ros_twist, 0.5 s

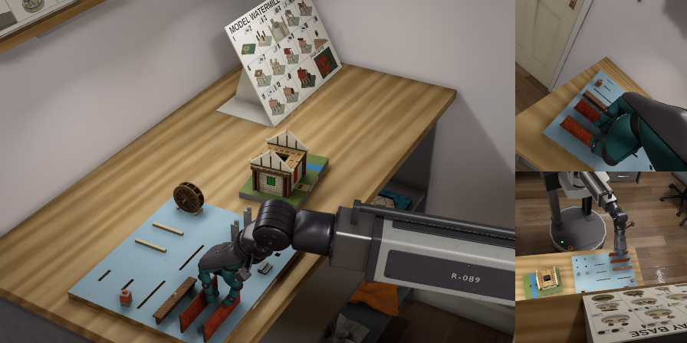R 679 4 933, -1 0 -100, 96 -28 -1, 17, tips 15 31 122, 23 63 123, 6 64 122, -9 32 78, -18 32 70. Base. Camera 336 1049 1954, 20 -80 -56, -97 -24 -2

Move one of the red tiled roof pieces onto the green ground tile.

twist: {linear: {x: -0.001, y: -0.004, z: -0.049}, angular: {x: 0.00, y: 0.00, z: 0.00}}
gripper: {position: 0.017}
thumb: {thumb_x: 0.000, thumb_y: 0.000, thumb_z: 0.000}
index: {index_x: 0.000, index_y: 0.000, index_z: 0.000}
middle: {middle_x: 0.000, middle_y: 0.000, middle_z: 0.000}
ring: {ring_x: 0.000, ring_y: 0.000, ring_z: 0.000}
little: {little_x: 0.000, little_y: 0.000, little_z: 0.000}
cmd_vel: {linear: {x: 0.000, y: 0.000}, angular: {z: 0.000}}
